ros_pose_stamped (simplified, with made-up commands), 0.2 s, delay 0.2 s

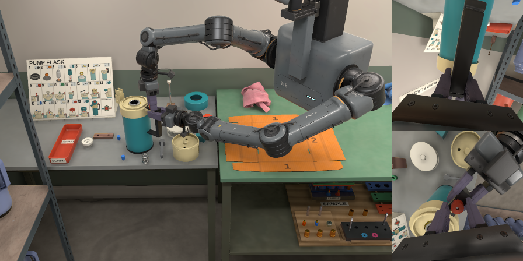R 487 -417 985, 0 0 -100, 30 95 0, 37. L 486 -415 951, 37 -92 -8, 93 37 0, 29. Base. Camera 1207 895 1876, -48 -67 -57, -80 60 -3
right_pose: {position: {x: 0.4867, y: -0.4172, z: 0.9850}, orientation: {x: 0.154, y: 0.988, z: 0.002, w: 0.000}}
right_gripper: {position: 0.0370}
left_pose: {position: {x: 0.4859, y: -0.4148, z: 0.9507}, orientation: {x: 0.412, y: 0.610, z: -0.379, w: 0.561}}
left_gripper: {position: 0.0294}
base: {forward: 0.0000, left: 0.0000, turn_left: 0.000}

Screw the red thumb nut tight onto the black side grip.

right_pose: {position: {x: 0.4865, y: -0.4171, z: 0.9851}, orientation: {x: 0.494, y: 0.869, z: -0.001, w: -0.001}}
right_gripper: {position: 0.0180}
left_pose: {position: {x: 0.4860, y: -0.4154, z: 0.9506}, orientation: {x: 0.412, y: 0.610, z: -0.378, w: 0.561}}
left_gripper: {position: 0.0205}
base: {forward: -0.0001, left: 0.0001, turn_left: 0.000}
